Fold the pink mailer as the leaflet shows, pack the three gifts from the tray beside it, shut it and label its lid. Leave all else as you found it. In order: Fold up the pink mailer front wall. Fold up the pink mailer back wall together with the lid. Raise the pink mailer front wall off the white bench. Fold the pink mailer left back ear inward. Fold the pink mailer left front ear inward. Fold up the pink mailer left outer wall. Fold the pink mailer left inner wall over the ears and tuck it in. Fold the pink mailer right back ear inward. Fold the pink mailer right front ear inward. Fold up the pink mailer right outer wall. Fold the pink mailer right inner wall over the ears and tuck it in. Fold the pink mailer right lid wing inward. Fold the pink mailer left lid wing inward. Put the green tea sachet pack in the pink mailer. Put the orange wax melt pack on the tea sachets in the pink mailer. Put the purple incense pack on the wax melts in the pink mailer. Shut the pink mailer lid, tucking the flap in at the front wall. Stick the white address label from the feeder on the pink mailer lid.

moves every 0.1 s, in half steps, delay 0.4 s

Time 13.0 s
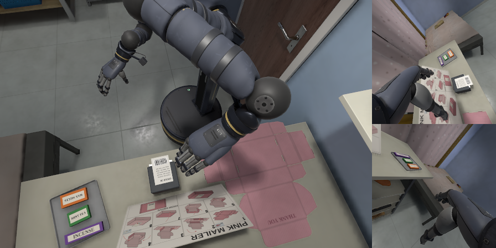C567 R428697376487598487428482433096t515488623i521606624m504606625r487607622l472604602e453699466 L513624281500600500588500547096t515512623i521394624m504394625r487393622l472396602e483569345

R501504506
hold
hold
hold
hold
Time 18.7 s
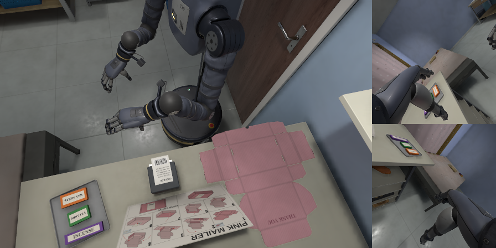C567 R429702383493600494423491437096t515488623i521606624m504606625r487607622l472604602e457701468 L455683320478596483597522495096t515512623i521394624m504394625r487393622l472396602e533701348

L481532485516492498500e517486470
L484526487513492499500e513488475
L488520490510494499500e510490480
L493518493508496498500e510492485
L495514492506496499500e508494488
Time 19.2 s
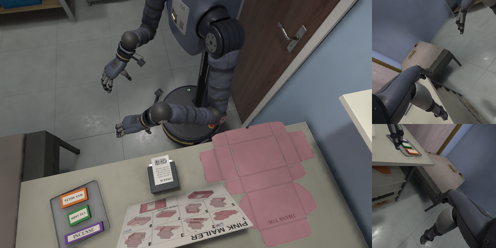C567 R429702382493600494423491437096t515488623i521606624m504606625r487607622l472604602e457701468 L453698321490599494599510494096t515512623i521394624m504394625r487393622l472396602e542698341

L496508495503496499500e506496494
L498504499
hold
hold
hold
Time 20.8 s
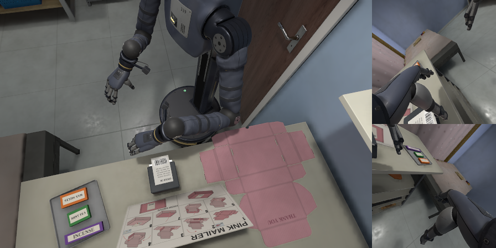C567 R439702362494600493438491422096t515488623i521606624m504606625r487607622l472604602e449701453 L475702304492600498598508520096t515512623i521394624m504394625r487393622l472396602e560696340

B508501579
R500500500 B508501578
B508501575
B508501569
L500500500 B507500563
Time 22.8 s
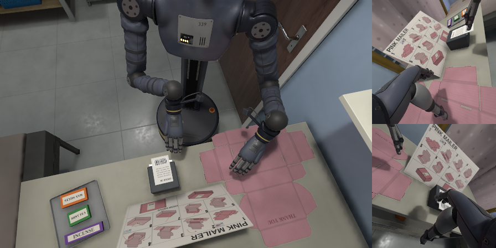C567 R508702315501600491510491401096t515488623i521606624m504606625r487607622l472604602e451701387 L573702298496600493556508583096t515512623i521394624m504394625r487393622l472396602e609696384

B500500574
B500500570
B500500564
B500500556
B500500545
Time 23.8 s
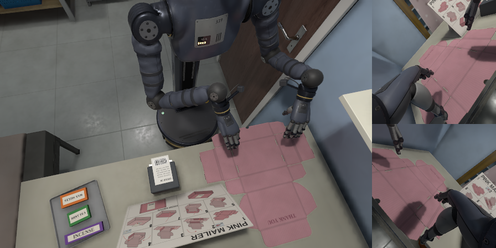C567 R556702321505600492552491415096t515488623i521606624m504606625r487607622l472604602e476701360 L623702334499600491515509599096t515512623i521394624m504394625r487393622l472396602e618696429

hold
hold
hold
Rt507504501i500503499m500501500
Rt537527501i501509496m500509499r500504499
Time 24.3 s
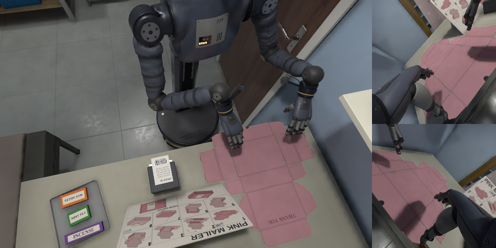C567 R557702321505600492553491416096t515488623i521606624m504606625r487607622l472604602e476701359 L624702335499600492513508599096t515512623i521394624m504394625r487393622l472396602e618696430

Rt557557487i503525486m500522495r499513495l497504497
Rt548581466i505530479m500538483r496528485l494509493
Rt508585454i504527478m500534480r496530480l490516486
Rt485558465i503515485m501520484r497520485l491516485
Rt479528484m501508492r498510491l494510489
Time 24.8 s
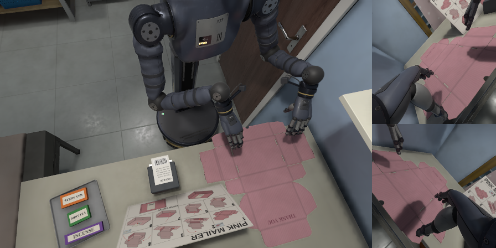C567 R557702321505600492553491416087t554514623i522616620m504618624r487612620l471605602e476701359 L624702335499600492513508599096t515512623i521394624m504394625r487393622l472396602e618696430

Rr499504495
Rt493504499l499503497
Lt507496501i500497499m500499500
Lt537473501i501491496m500491499r500496499
Rt499501499 Lt557443487i503475486m500478495r498487495l497496497
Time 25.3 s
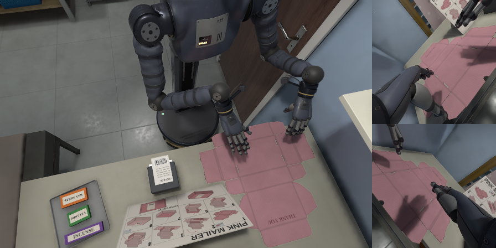C567 R557702321505600492553491416031t560601576i526640601m505653602r482644599l461620589e476701359 L624702335499600492513508599096t515512623i521394624m504394625r487393622l472396602e618696430

Lt548419466i505470479m500462483r496472485l494491493
Lt508415454i504474478m500466480r496470480l490484486
Lt485442465i503485485m500480484l491484485
Lt479472484m500492492r499491491l494490489
Lt488491496r499496495
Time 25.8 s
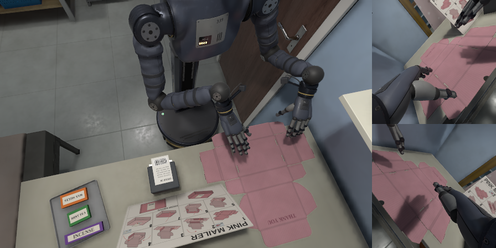C567 R557702321505600492553491416028t556603575i527640601m505653602r482645597l460623585e476701359 L624702336499600492513508599072t575457611i524372612m504368619r485377615l469393601e618696430

Lt493496499l499497497
R501510498e490498494 L501510498
R502524497e478494483 L500524496t497499500
R502546494e465492477 L502546494t499499499
R502568489e463496491 L504568491
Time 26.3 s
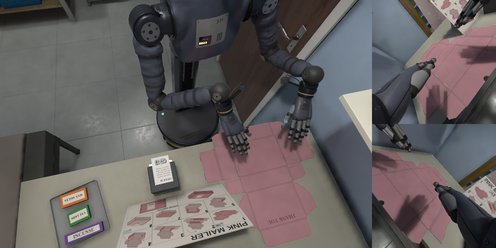C567 R557702321505600492553491416028t556604575i527640601m505653602r482645597l460623585e476701359 L624702336499600492513508599030t558398576i527360601m504347602r483356598l461379588e618696430

R503582488e469502508 L505582489t500499499
R503586488 L503586488
R504572491 L504574491
R502552494 L504552493t501500500
R500530496 L500528496
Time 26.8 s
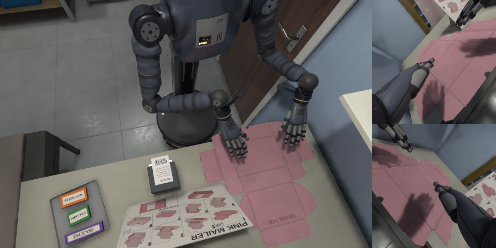C567 R558716319505600492553491416028t556604575i527640601m505653602r482645597l460623585e469700357 L624716333499600492513508599028t556396575i527360601m504347602r482355597l460377585e613698433

Lt499500500
Lt497499500
hold
Lt499499500
R500512500500498500500 L500514500499500502500t501500500i500497496
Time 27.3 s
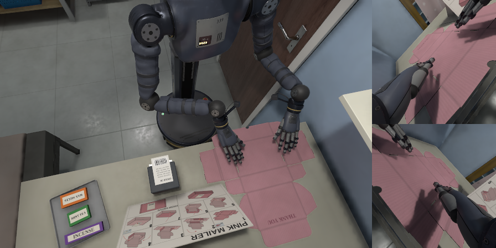C567 R559729317505600492553491416028t556604575i527640601m505653602r482645597l460623585e466701360 L625729332499600492513508599028t557397574i527360601m504347602r482355597l460377585e610699434

R500534500 L500534500
R499542502 L500542500t501500500
R499534502 L500534500t502501500
R500524500500500500500 L500526500t499500500
R500524500 L500524500
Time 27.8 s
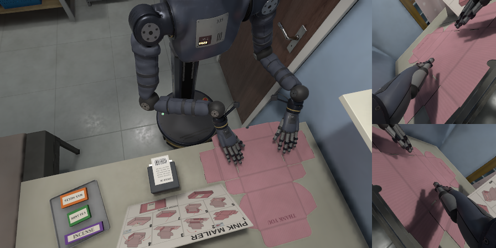C567 R559733317505600493554491416028t556604575i527640601m505653602r482645597l460623585e466701360 L625733332498600491513509599028t555396574i526360601m504347602r482355597l460377585e610699434

R500518500i500503496 L500518500t499500500
Ri500503496m500499501 L499512502i501497496m501501501
hold
Ri501502497 Li501498497m501502503
Ri501502497m500497504
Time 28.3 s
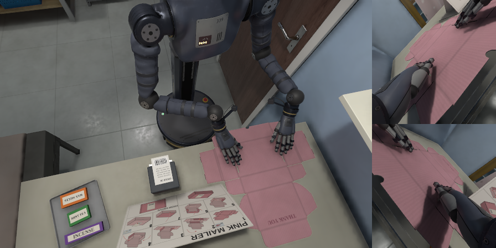C567 R559738317506599491554490416030t556604575i526642599m504655600r482645597l460623585e465701362 L625739332499599490513511599030t555396574i526358599m504345600r482355597l460377585e608700435

Ri501502496 L497506501504500500500i501499497m501503504
Ri501502496m500496504 Li501499496
R500508500i501501496 L500508500
R500512500502500501500i501501496m500496505 L500512500503500499500i501500498
R501514503m500496505r500499501 L501514503502500501500i500501501r500499500
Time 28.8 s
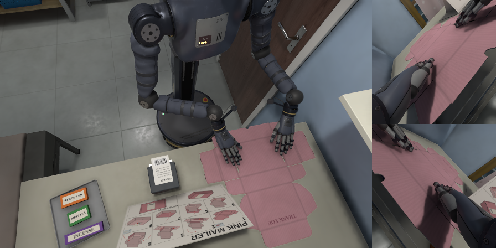C567 R559739317506599491554489416031t556604575i526643598m504655600r482645597l460623585e465702363 L625739332498599489513511599031t555396574i526357598m504344599r482355597l460377585e608700435

R498514506i500500501 L500514507502500501500i500500502m501505505
R497514519503498502500i500501501m501493508r500499502 L498512518i500498499m501505506r500501502
R495512537i500499502 L496510536i500499500m501507509r500502503e490500530
R493510552i500499502m501492509 L494510551i499502503m501508509r500503503e490498541
R491508558505500503500i499498503m501491510r501498503 L492508557m501508509e491494547
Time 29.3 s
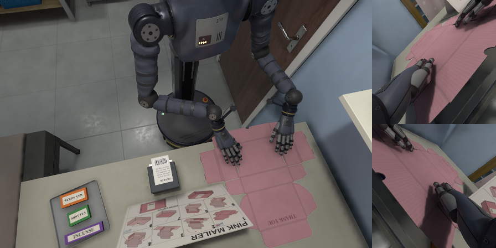C567 R559740317507599490554488417032t556604575i527644594m504657598r482646596l460623585e464702364 L625740332498599487512513598032t555396574i527356595m504343597r482353595l460377585e607700436

R491510554m502491510 L494510553i500501501e494492546
R495510544i500499501m502491510r501498503 L494510546m501510510r500502502e497492538
R495510530m502491510r501497503 L497510531i500501501m501510511e498494525
R497510515m501490511r501496504 Li499502502e500498507
Ri499499501m501490511 Li500501501r500502502
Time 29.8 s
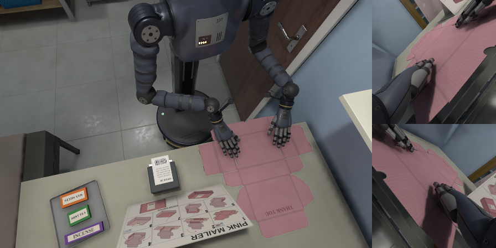C567 R557740329508599488554486417031t556604575i527644596m504656599r482646597l460623585e461703371 L624740343498599486512514598032t555396574i527356596m504344599r482354597l460377585e604699448

Rm501490511r500499501 L501512503i500501501m501511511
Ri499499501m501489511 Lm501511511r500502502
R498500503 L500498504m501511511r500502503
R498478503i500499501m502489511e504498486 L500478504m501511511
R506456490507502504500m501490510r499500500e520498477 L496462517503506502500m501511511r500500501
R517438470505506503500i500501499m500493507r500501499e539498468 L487458539495512504500m500506506r500498498
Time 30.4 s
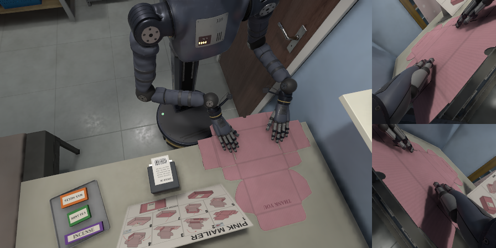C567 R557740332508599488554486417030t556604575i527643597m504655600r483645598l460623585e461704373 L623740347498599486512515598031t555396574i527356596m504345600r482356597l460377585e604698451

R531442448503510502500m499504496r500501499 L475474565488520504500m499496497
R542464427503512502500m499508492 L466498585481524507500m499491492e487458594
R550482415502514501500m499508492 L461514594479528510500m499492492r500500499e476452596
R553486410502516501500m499505495 L462522597477528509500r500500499e471452586
R551486409502516501500 L462522597477528509500r500501500e463458572
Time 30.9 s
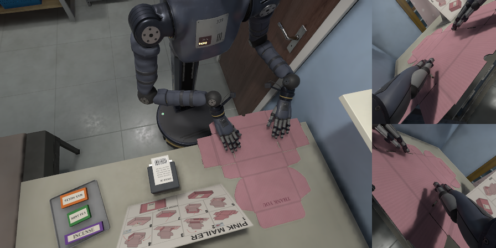C567 R559730328506599491552489415025t556604575i526643597m506644612r482645598l460623585e468703367 L621732353496599484518517597025t555396574i527357597m505356611r482356599l460377585e606694461

R551486409501516498500 L462522597477528509500m500499499r500497496e456468557
R552486412501516498500e566458442 L468518584478524508500
R552486412500516500500e558442421 L474514562484518506500
R552486412500516500500e552426412 L483508537491512503500
R550488411500516500500e555416419 L493504515496506502500
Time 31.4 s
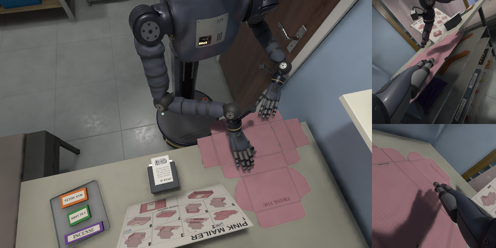C567 R573724306503600493540492409030t556604575i526644597m504653602r482645597l460623585e488697355 L610736377482593467539537584029t555396574i527357597m504347603r483360603l460377585e596683483

R544486421500514500500e554422438
R533490441500512500500e545436460
R520494465e527460480
R506496487498502499500
hold
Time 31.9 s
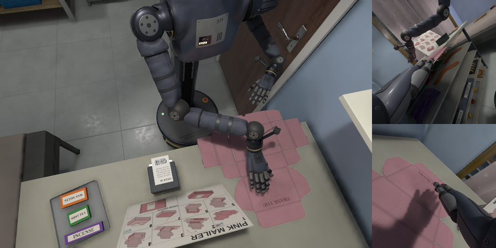C567 R587721282501600494526493404030t556604575i526644597m504653602r482645597l460623585e504678335 L605738389475588459547548574030t555396574i527357597m504346602r483359602l460377585e592681486

hold
hold
Rt504498501i500498503m500499501
Rt520479512i498489511m500492507r500497503l500499501
Rt520450531i496477520m500482515r502489510l502496505
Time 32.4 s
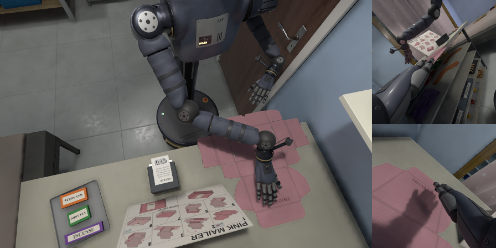C567 R590720276501600493522493403030t556604575i526644597m504653602r482645597l460623585e508673332 L605738389474588460547548574030t555396574i527357597m504346602r483358602l460377585e592681486

Rt495423543i496470521m500469518r504475519l505494507
Rt451411536i497480513m500467513r504470519l509488512
Rt443433517i498486507m500473507l508488511
Rt458464502i499492504m500486503r501486505
Rt481486497l503495504
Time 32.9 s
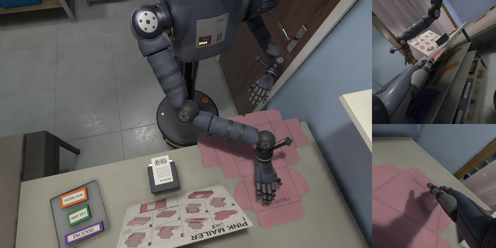C567 R590720276502600493522493403057t575556606i523621617m504633618r485632609l463620590e508673332 L605738389474588460547548574030t555396574i527357597m504346602r483358602l460377585e592681486

Rt494495498l502497502
R501508498l502497502 L498512499
R501520498e500492493 L496530500
R498530499e498490489 L492554495503500499500
R497530498500502500500e499488490 L490574486
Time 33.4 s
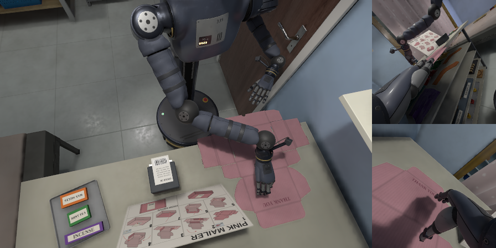C567 R590720276502600493522493403096t515489623i521604625m504606625r487607621l471606601e508673332 L605738389474588460547548574030t555396574i527357597m504346602r483358602l460377585e592681486

R498524499e501490491 L490564475
R501516498e502492494 L496534462
R500512500e500494496 L500510455
R502514501e502494497 L501500451
R500514500e501496498 L501498458
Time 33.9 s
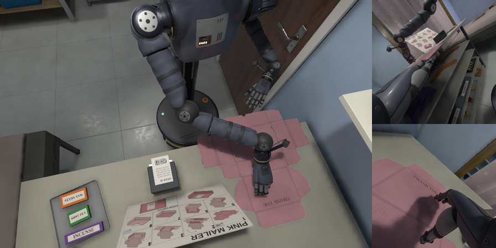C567 R590726275501600493521493402096t515488623i521604625m504606625r487607621l472604602e508671330 L603751387474588461547547575030t555396574i527357597m504346602r483358602l460377585e591687479

R500512500e501496498 L502498468
Re501498498 L500492481
L500482493l500499499
L502464497
L502448497l499500500
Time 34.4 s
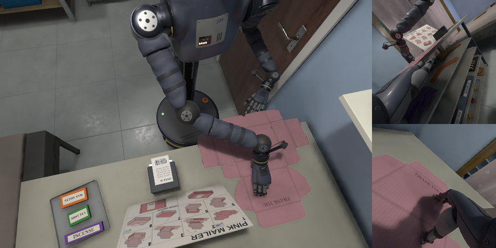C567 R590729275502600493521493402096t515487622i521604625m504606625r487607621l472604602e508669329 L603753375474588461548547575030t555396574i527357597m504346602r483358602l460377585e594692472

Rt501502500 L502440494l500500499
L501438491
L501438487
Rt501503501 L504438483l500499499
Rt502504501 L505440477l500499499
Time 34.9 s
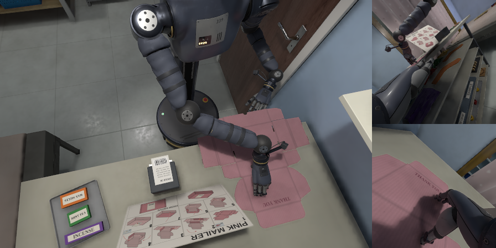C567 R590729275501600494521494402096t515487622i521604625m504606625r487607621l472604602e509668329 L603744373475589461548546575029t555396574i527357597m505347603r483358602l460376584e596689475

R497512501t502505501 L506440473m500499498
Rt502506501 L507442471m500500499l499499498
Rt502505501 L506446468
Rt502504501 L506454468l499498497
Rt502503501 L506468475r499496495
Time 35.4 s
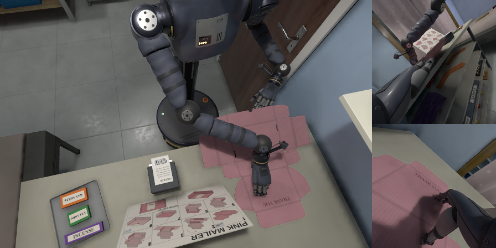C567 R590729275501600495521494402096t514487622i521604625m504606625r487607621l472604602e509668329 L604728369475589461547546575030t555396574i527357597m504347602r483358602l461378587e602686476

L504482486r499495494l500497495
Lr499495493l500497495
Lr499495493l499496494
Lr499495492l499497497
Lr499495492l499498498
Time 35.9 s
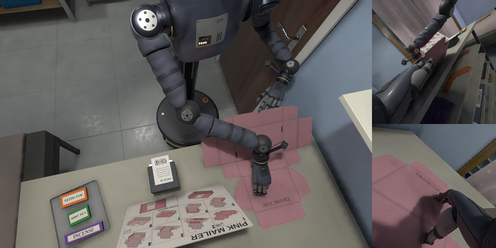C567 R590729275501600495521495402096t515488622i521604625m504606625r487607621l472604602e508668329 L606716362475589461547546575030t555396574i527357597m504347601r483359602l460380588e609686472

Lr499496492l500499498
L499506502l500499498
L498518511r500497493l500498497
L495538523r500497494l499497497
L493558533r500498496
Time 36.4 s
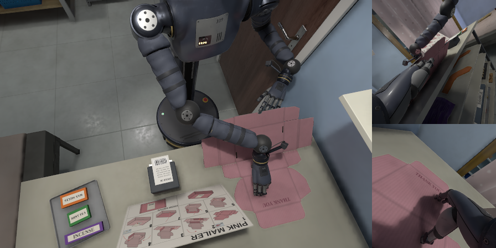C567 R590729275501600495521495402096t515488622i521604625m504606625r487607621l472604602e508668329 L606716362475589461548546575030t555396574i527357597m504347601r482357600l460377586e609686472

L492570538
L493576536r499499499l500501500
L493558548r499499501l501501501
L491530566
L491510566r500500502
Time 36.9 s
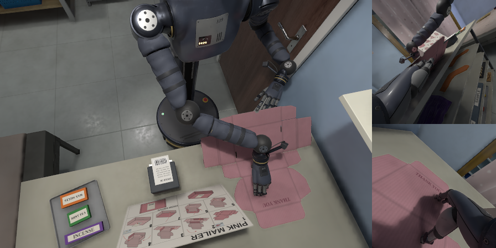C567 R590729275501600495521495402096t515489622i521604625m504606625r487607621l472604602e508669329 L604726368475588461547547575030t555396574i527357597m504347601r483354592l460376584e602686476

L495502549r501502503
L497500527r501502504
hold
Lr500501502
hold
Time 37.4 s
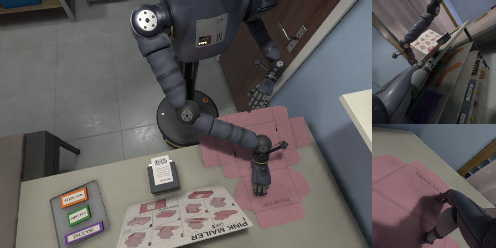C567 R590729275501600495521495402096t516489623i521604625m504606625r487607621l472604602e508669329 L602736383475588460548547574030t555396574i527357597m504347601r482353594l461377585e593682485

L501502498
Rt501503500
hold
Rt501503501 L501502498
hold
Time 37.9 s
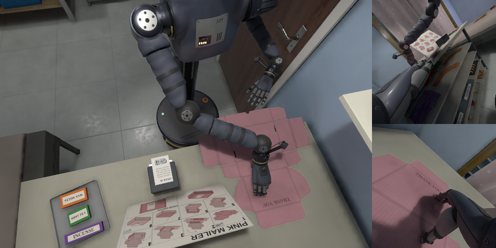C567 R590729275501600495521495402096t516489622i521604625m504606625r487607621l472604602e508669329 L602736385475588461548547575030t555396574i527357597m504347601r482355597l461377585e592681485

hold
Rt500504501
L501500498
R500508500 L501498498
R498494499e493494493 L502484497
R498472496e487480480 L504466498
R490444486500500500500t500500501e481460464 L505440492
R480428473504500500500t500497500e475452458 L508424484
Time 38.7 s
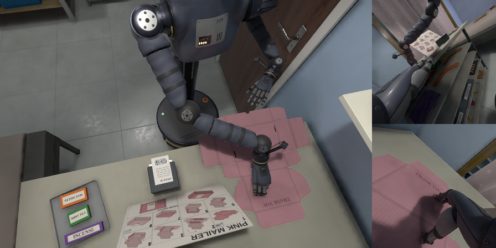C567 R590729275501600495521494402096t515489622i521604625m504606625r487607621l472604602e509669329 L602736385475588461548547575030t555396574i527357597m504347601r482355597l461377585e592681485

R465438451509500501500t500497500e473458464 L509440460504490498500
R452460434514500504500 L508470432509478497500
R445472422517500504500t500499500 L510490411512472496500
R447474420517500504500 L511500405513470494500e523548439
R456478436512500503500 L512504403513470494500e507560423
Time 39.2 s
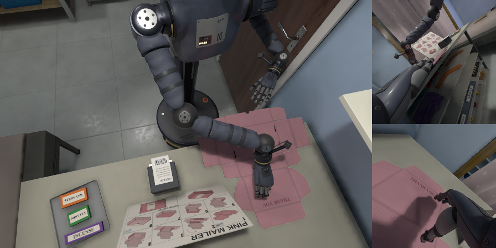C567 R587717271501600496521496402096t515489623i521604625m504606625r487607621l472604602e503659320 L604722382475589461547546575030t555396574i527357597m504347601r482355597l461377585e597678487

R469482456509500501500 L511506405510470495500e491566411
R484490478 L510514411510470495500e474564407
L509526420512472496500e464556408
L505550444507482497500
L502576471
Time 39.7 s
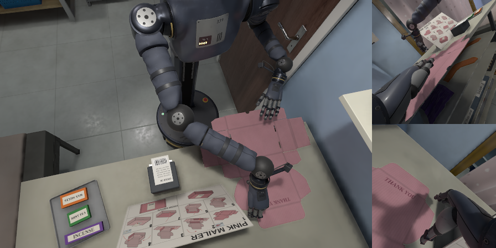C567 R574710253498600510521510403096t515488623i521604625m504606625r487607621l472604602e502652316 L607721359489594467527534590030t555396574i527357597m504347601r482355597l461377585e602691469

L500580493
L502564501
R499500502 L501548503501500498500
L500538500t499499500
L498528499t500499500
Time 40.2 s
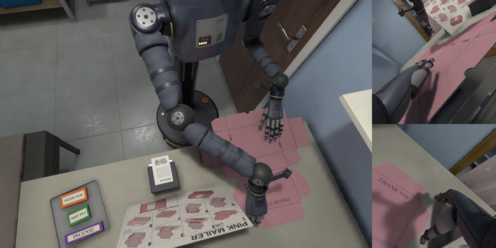C567 R573709251498599511521511403096t515488623i521604625m504606625r487607621l472604602e502651316 L609734343496596472513528595030t555396574i527357597m504347601r482355597l461377585e596699456

L499520502m500501502
L500516504m500501502
hold
Lm500504505r500503503
Li500503504m500505506r500503504
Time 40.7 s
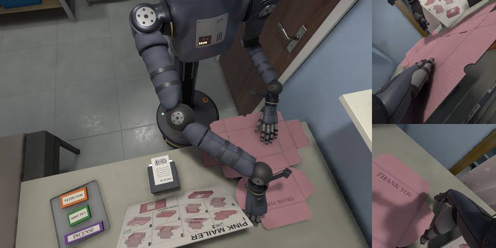C567 R573709252498599510521511403096t515488623i521604625m504606625r487607621l472604602e501651316 L609744343497596471513529595031t555396574i527355595m504344598r482353595l461377585e596699456

R501502498 Li500504505m500505507
R499514497 Lm500506507r500504505
R499530497497500501500 Li500504505m501505506
R498550499 Li500504505
R497560501497502501500 L501512503i500504505m501506507
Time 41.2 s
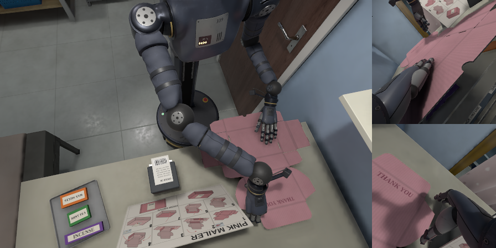C567 R573709252498599510521511403096t515488623i521604625m504606625r487607621l472604602e502651316 L609744343496595470513530594032t555396574i527355595m504344599r482353595l461377585e596699456

R499558502 Li500505505r501504505
R500552504 Lm500507507
R500534512 Lm500507507r500504504
R496514517 Lm500507508r500502503
R496490517 Li500504505r500503503
